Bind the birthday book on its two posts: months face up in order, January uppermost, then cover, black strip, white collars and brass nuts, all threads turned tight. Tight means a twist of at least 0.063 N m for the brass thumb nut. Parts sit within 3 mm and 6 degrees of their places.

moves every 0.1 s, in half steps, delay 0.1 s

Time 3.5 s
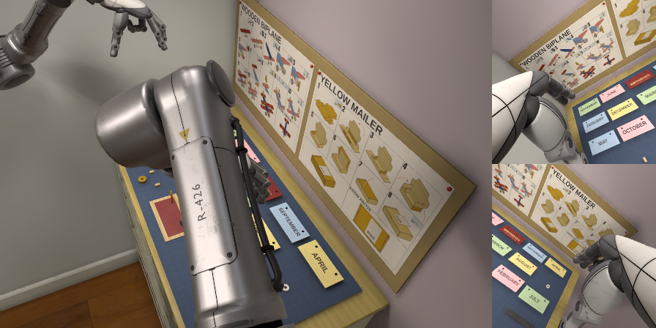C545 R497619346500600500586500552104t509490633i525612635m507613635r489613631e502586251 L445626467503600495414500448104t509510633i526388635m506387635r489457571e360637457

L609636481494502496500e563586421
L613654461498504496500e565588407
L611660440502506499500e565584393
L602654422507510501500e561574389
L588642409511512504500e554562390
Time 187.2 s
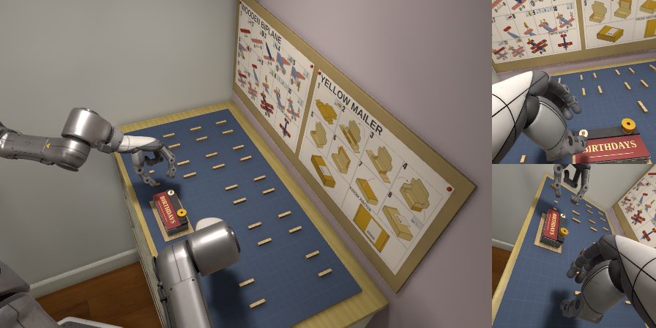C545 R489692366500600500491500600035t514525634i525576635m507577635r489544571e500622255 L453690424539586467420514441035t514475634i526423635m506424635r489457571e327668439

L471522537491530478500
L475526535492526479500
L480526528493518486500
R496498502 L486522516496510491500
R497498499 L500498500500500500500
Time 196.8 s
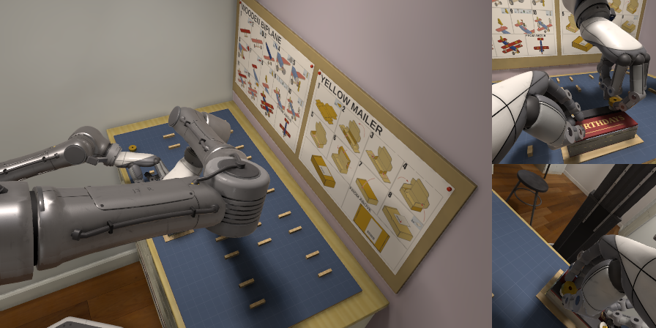C545 R471700403501600500408501461017t516533634i526567635m507566635r489544565e505615338 L453703420545576454413525456006t517461634i525438636m507438635r489457572e328680399

R500498496501606502500t501512497r500501497e536504399 Lt499508501m500499500
R500500496501606502500t501513497r500501497
R502500495502606499500t501512497r500501498
R500500496502606499500t500511497m499496499 Lt498508502m500498501
R497500495503602501500t500508498r500502499e493554396
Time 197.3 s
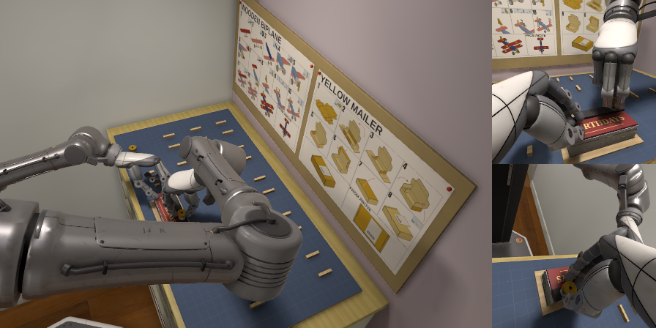C545 R471700403501600498411502546017t516535634i526568636m507567635r489545561e513615314 L453703420545576454413525456007t517461634i525438636m507438635r489457572e328681399

R496500496505602502500t500506498i499495499m500496499
R496500496504604500500t500506498i499496499m500497499e437632402 L499508498t498509502
R494500496504606498500t500506498
R495500498504606498500t500506499i499497499r500499501
R495500498503608496500t500508498i499496499m500496498
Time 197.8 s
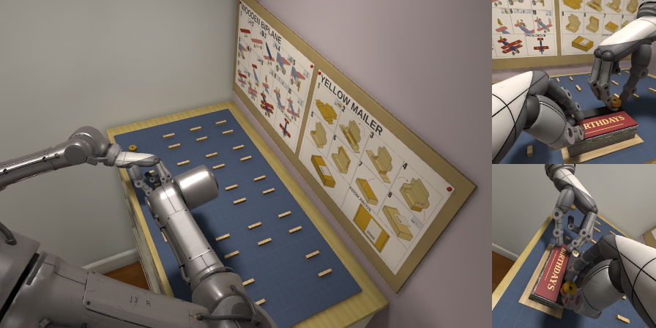C545 R471700402499600499486501599017t516534634i526568636m506567636r489547560e496647293 L453703420545576454413525457007t517461634i525438636m507437635r489457572e328680399

R496500497501608497500t500509497i499495498m500495498
R496500500501608497500t500508497r500500499e387600539
R496500500501608497500t500508497 Lt498509503
R497500499498606496500t500510497i499494498
R496498500498606496500t500511497m500495498e393548590
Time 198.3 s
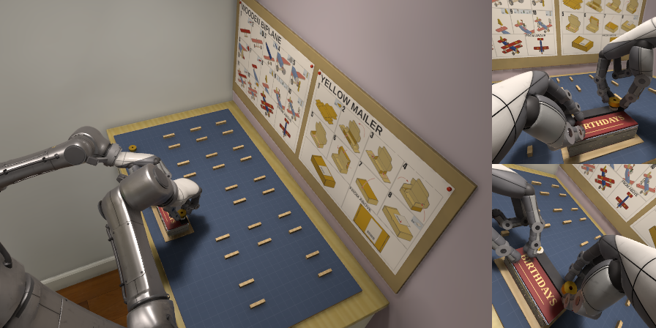C545 R471700402498600501574501567017t516534633i526568635m507566635r489546560e466672302 L453703420545576454413525456007t517461635i525438636m507437636r489457572e329681399

R496498502498606496500t500511497 Lt498510502m500501500
R498498501498604496500t500511497
R498498501499584498500t500512497e402512585
R497498499497544499500t500512497 Lt498511501
R497498499497514499500t499512497
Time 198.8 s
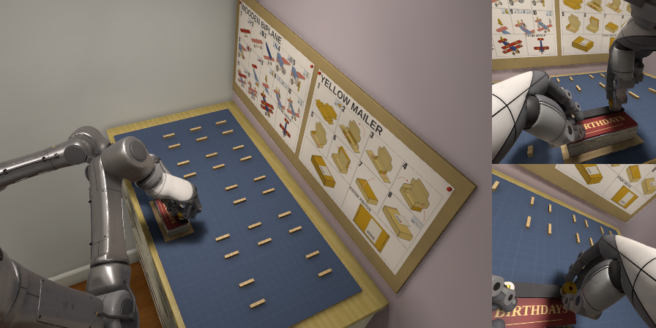C545 R471700402499600501599501488017t516534634i525567635m507566635r489546560e443677322 L453703420545576454413525456006t517461635i525438636m507437636r489457572e329681399

Rt499511497
Rt499511497 Lt498511502
Rt499506498i500497499m500497499
R499498498499498498500t500501500i500499500m500499500 Lm500499500
R499498498500494500500t500499500i500501500m500501500
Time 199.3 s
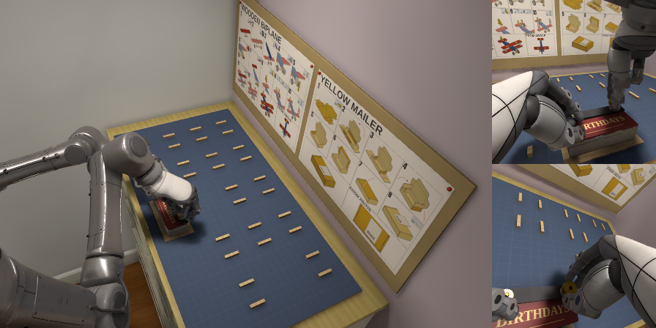C545 R470700402500600499599500487018t516533634i526568635m507567635r489546560e443677323 L453703420545576454414525456007t517462634i525438636m507438635r489457572e329681399

R499498498502488499500
R499500498502466499500t500499500i500501500m500501500
R499500498500430500500t500499500i500501500m500501500
R501500497500404500500t499496500i500504500m500504500
R501498497501394502500m500505499e601474407
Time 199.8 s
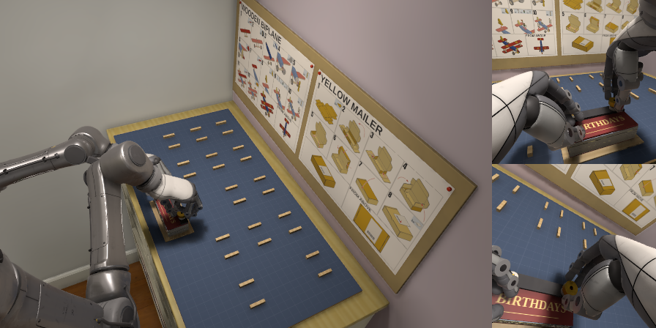C545 R470700402501600499595500532023t515531634i526571635m507570635r489546560e453676310 L453703420545576454414525456008t517461634i525438636m507437635r489457572e329681399

R501498497501392502500r500500501 Lt498511502
R501498497501392502500t500498500m500503500r500498505e616442419
R501498497501392502500r500497507
R501498497502392504500i500501500r500498507
R502496499502394504500t500499500r500500506
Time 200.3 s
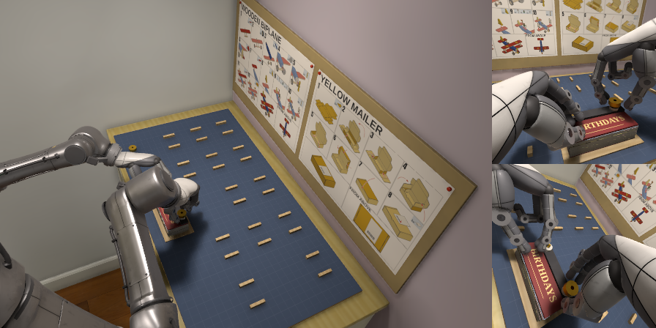C545 R470700402501600499525501597030t515528634i526574635m507575635r489543567e483660293 L453703420545576454414525456008t517462634i525438636m507437635r489457572e329681399

R502496499502394504500r500500504
R502496499502394504500
R503496501500392504500
R504496503499392503500
R505496502499394503500e545396603
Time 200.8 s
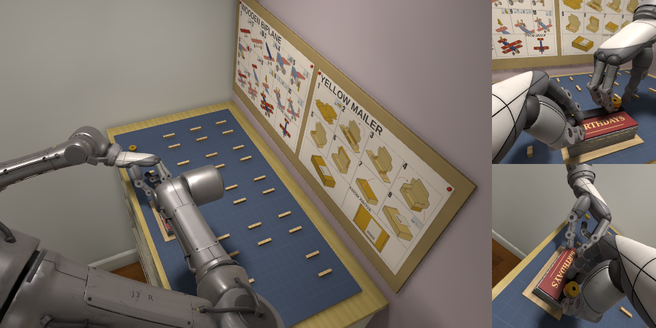C545 R471701402501600500433501574031t515527634i526574635m507575635r489543571e509627303 L453703420545576454413525456008t517462634i525438636m507437635r489457572e329681399

R501494502499394503500
R497492504499392503500
R497494504499392503500
R497496504498392501500
R496496502497390499500
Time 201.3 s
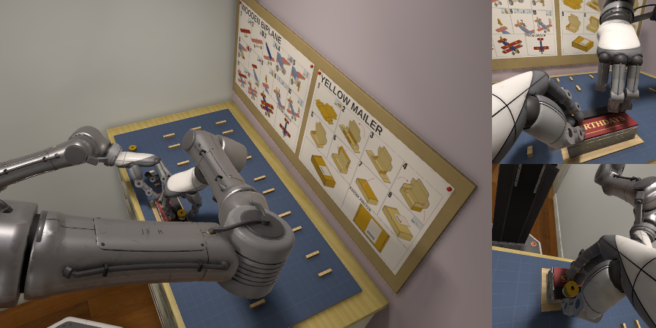C545 R471700402500600502401500486031t515527634i526574635m507575635r489543571e507619329 L453703420545576454413525456008t517462634i525438636m507437635r489457572e329681399

R496496502497392499500e460486607 Lt498510503
R496498502497392499500
R498498501496392497500 Lt498510502
R498498501498392496500e462482575
R498496501499392498500
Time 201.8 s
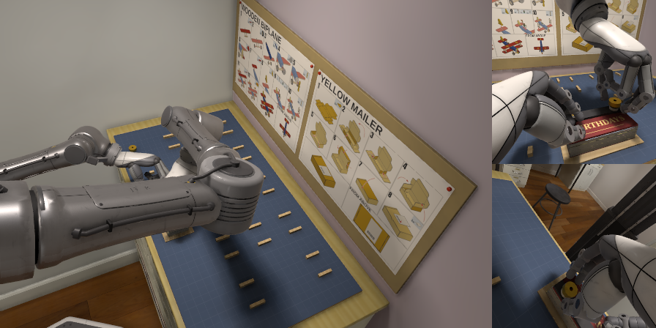C545 R471700403499600501466501406031t515527634i526574635m507575635r489543571e498615351 L453703420545576454413525456007t517461634i525438636m507437635r489457572e328681399

R497498499499392498500
R497498499499392498500e480460546
R498498501498412496500e484446544
R500496500498452496500
hold
